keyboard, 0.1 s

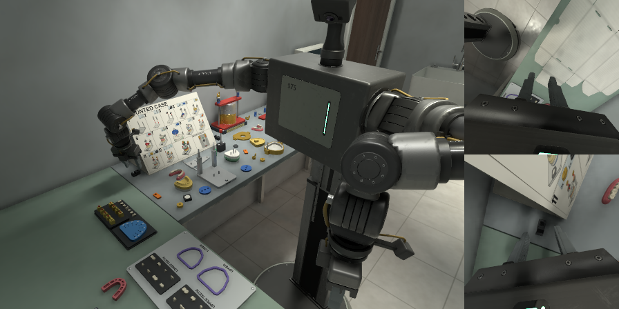R -440 696 1117, 6 95 31, 98 1 -21, 50. L 194 504 351, 0 100 0, -36 0 -93, 28. Base. Camera 755, 0 50 87, 100 0 0

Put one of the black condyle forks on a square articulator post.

R> f1 w2 k3 e5 j2 x12
